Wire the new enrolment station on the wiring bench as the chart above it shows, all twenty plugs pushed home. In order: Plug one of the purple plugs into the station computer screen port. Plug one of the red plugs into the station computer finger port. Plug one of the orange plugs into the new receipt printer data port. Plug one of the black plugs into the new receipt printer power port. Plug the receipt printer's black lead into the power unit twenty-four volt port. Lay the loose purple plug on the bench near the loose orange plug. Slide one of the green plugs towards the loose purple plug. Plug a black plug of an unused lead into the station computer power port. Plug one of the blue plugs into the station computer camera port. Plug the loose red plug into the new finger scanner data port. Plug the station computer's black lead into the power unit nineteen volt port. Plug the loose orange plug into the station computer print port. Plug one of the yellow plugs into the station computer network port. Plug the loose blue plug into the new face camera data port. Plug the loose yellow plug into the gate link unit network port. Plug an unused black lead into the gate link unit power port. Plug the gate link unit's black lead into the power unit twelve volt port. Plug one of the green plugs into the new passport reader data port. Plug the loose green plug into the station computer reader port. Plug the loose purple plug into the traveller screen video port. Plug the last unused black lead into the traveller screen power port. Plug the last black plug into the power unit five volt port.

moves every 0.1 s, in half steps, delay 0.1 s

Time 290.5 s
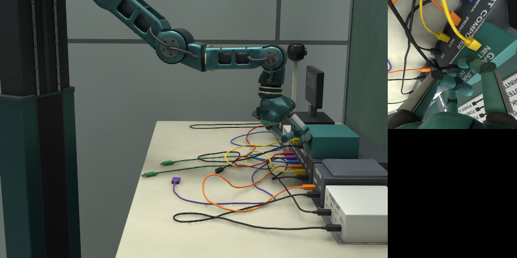C514 R570596601560580496580441506029t500529606i518510650m484509650e486534624

R471476500501506498500i499500502m500500502
R451484501501514496500
R424500501499532494500m501499501
R407512502498546492500
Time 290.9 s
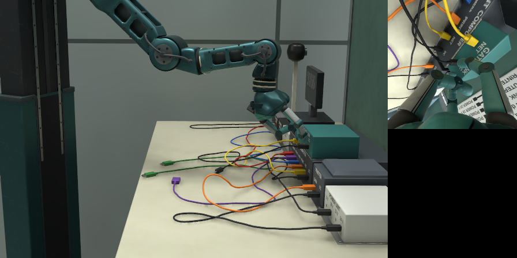C514 R564592601560579494580440502031t500529606i518510652m482511652e481540625

R407520505498558492500
R422522505497562493500
R438524506498564496500
R447524507498564496500
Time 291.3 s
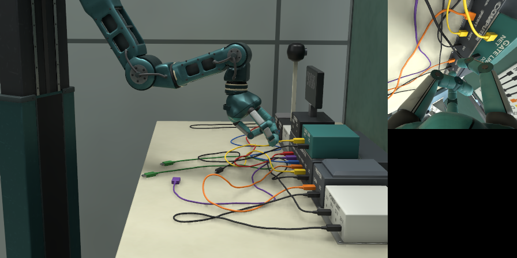C514 R546595601558576470572435475030t500529606i517510652m483510652e464554631

R454520515501564498500
R457516521504564501500
R459516528506562502500
R463516530506562502500
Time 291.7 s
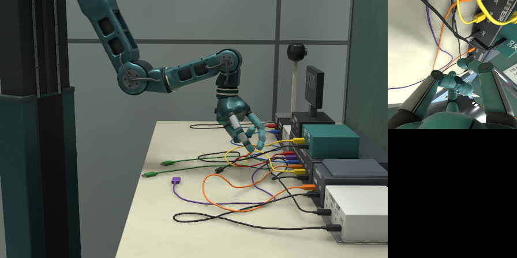C514 R536599603540576448553435446030t500529606i517510652m483510652e459557636

R467516534507564500500
R471516536510564500500
R472518537508564498500
R476520539508564498500
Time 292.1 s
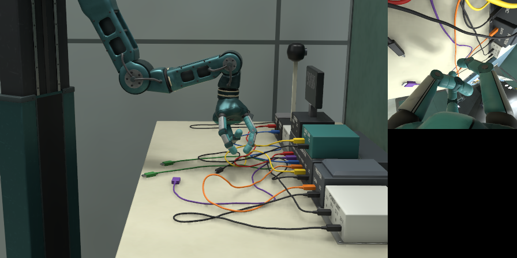C514 R528602610514579440524438425030t500529606i517510652m483510652e460557639

R479520541508564498500
R482520544508562496500
R484520545508556496500
R488520543506550495500
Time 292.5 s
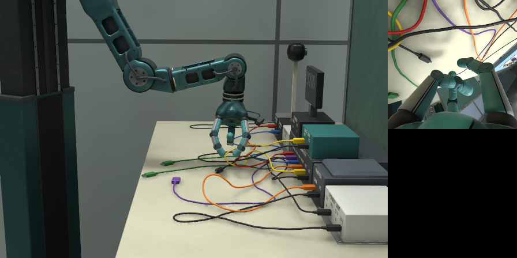C514 R523606618488582443487442419030t500529606i517510652m483510652e462556641

R491516538505544496500
R495514533505536496500
R496512527502526497500
R496508519502518497500
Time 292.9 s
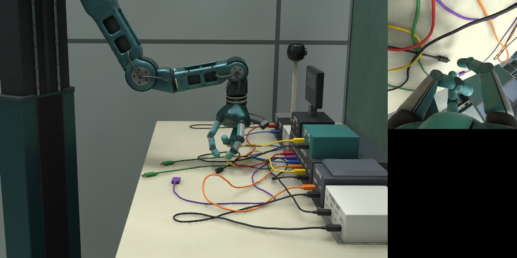C514 R521610626474584453461446426030t500529606i517510652m483510652e463555642

R498504511501510498500
hold
hold
hold
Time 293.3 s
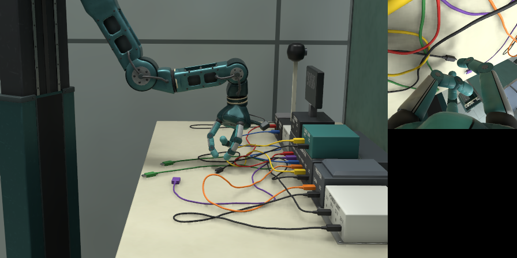C514 R520611629471585456454447429030t500529606i517510652m483510652e463555643

R499514497496502502500
R497526498494502505500
R497534498494502505500
R498532499496500502500
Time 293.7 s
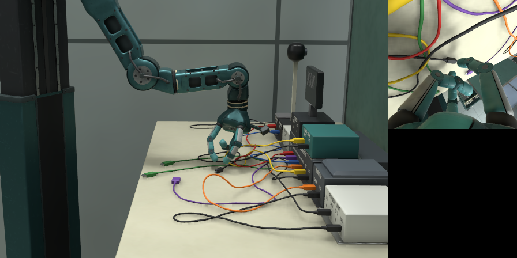C514 R520615629468583454455444431030t500529606i517510652m483510652e464555643

R498528499
R500520500
R500512500
hold
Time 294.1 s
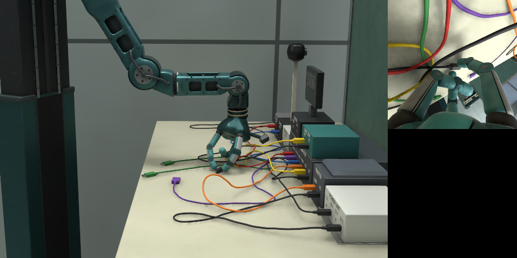C514 R519620629468582452455443432030t500529606i517510652m483510652e464554643

hold
hold
Ri489493496m512493496
Ri485491492m515491492
Ri485491491m515491491
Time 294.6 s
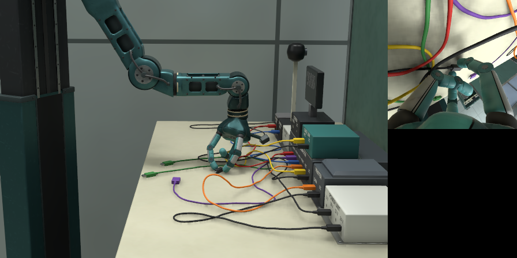C514 R520620629468582453455443432027t500529606i516509652m484509652e464554643

Ri485492490m515491490
hold
hold
Rt500500499
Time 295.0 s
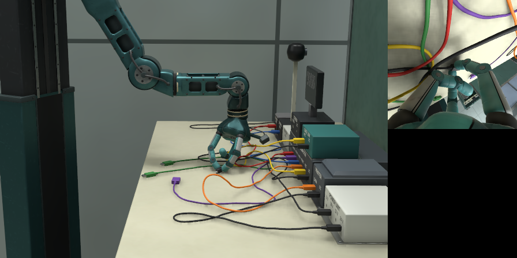C514 R519620629468582453455443432021t500529607i512507649m489507650e464554643

Rt500500497
hold
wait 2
R493484493499496502500
R488470485497490501500
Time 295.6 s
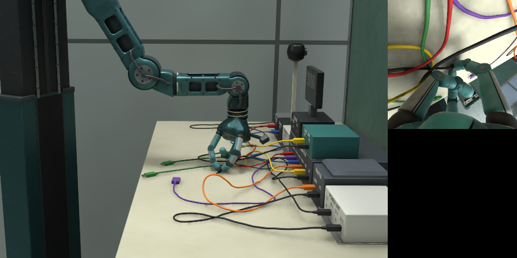C514 R519620629468582453455443432021t500529603i512507649m489507650e464554643

R482460476493474503500
R478460468489458505500
R480458465489446505500
R485460465488444504500
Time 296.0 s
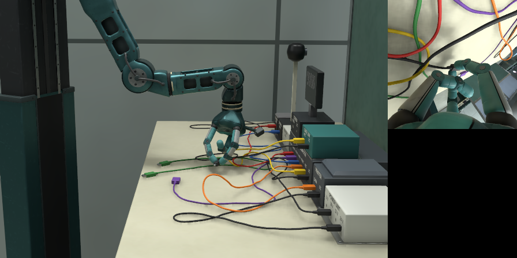C514 R517613624476580444468439427021t500529604i512507649m489507650e459557643

R491464470488448504500
R492470476491454503500
R495478479493464503500
R496484485494474501500
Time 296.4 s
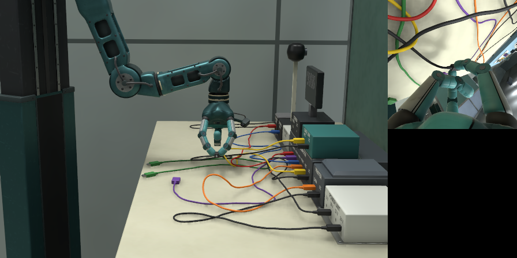C514 R515605617498575434497434425021t500529603i512507649m489507650e450560643

R498490492496486499500
hold
hold
hold
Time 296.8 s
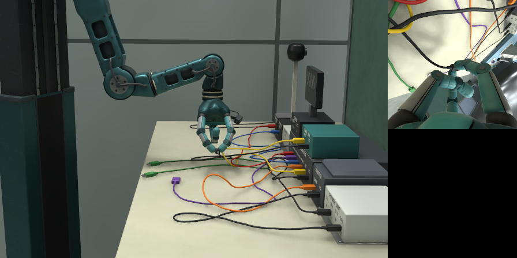C514 R515603615506573432506432427021t500529603i512507649m489507650e447561643

B504500497
B514500487
B529499471
B543498454
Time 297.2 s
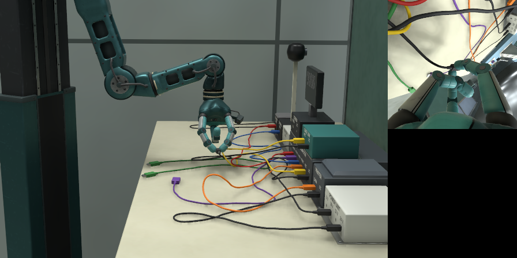C514 R516603614506573432505432427021t500529604i512507649m489507650e449561642

R508506491 B554497443
B561496439
R502502494 B562496437
B559496441
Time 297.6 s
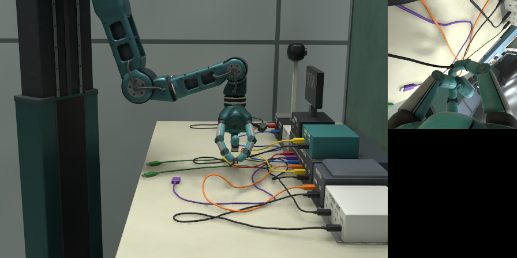C514 R528603589496573432496432427021t500529603i512507649m489507650e465561625

B550496449
R495498504500500500500 B539497461
B524498478
hold
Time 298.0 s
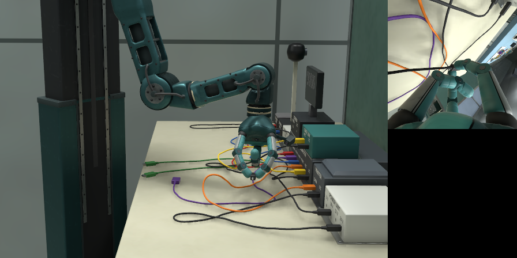C514 R535603560486573434485432428020t500529604i512507649m489507650e478561606

R497494508
hold
hold
hold
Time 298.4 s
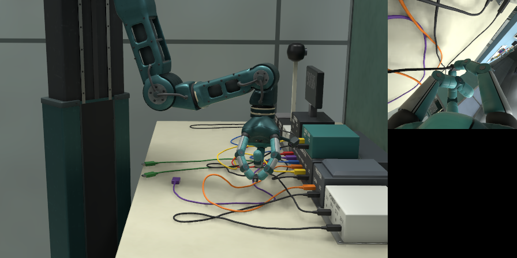C514 R535603558485573433484432429021t500529603i512507649m489507650e480561604

R503504495
hold
hold
hold
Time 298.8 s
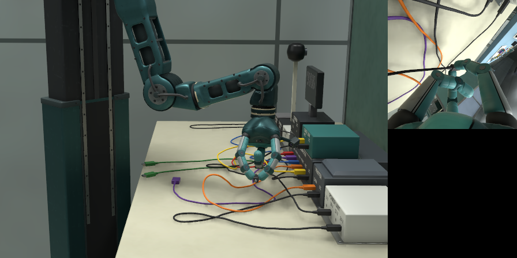C514 R536603558485573434484432428021t500529603i512507649m489507650e480561604

R501498488500490500500 B500500500
R504500473502478501500
R506500463503470499500
R508500460503464499500
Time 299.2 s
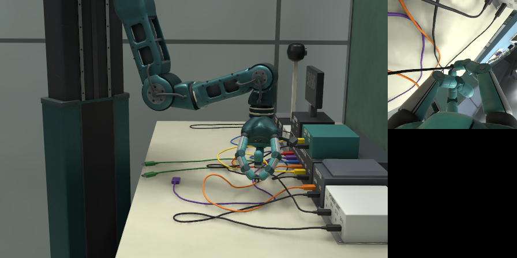C514 R536603556490573433490432427021t500529604i511507649m489507650e479561603

R510498461500460500500
R510496463500460500500
R512498465502460501500
R515498464502460501500
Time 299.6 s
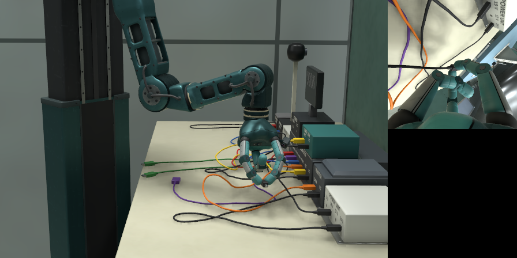C514 R538603548508574433509433426021t500529603i512507649m489507650e477562601

R514500466502460501500
R514500469502460501500
R513500470502460501500
R515498471502458501500
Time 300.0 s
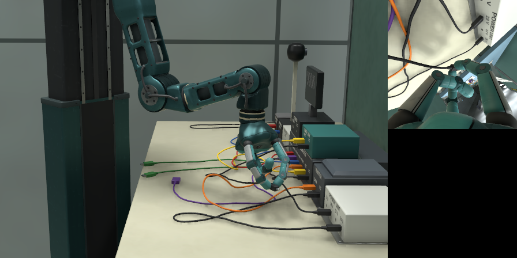C514 R542603541526575440530434431020t500529604i512507649m489507650e478561598

R516498472502458501500
R519500472501458503500
R520502475501458503500
R520500475499456502500
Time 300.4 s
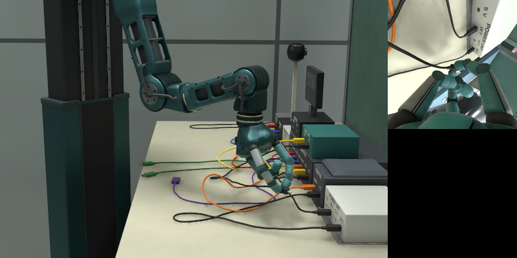C514 R546603536542576451550435442021t500529603i512507649m489507650e479560594

R521500476500456500500
R523500477502456501500
R525502478501456503500
R526502479501454503500
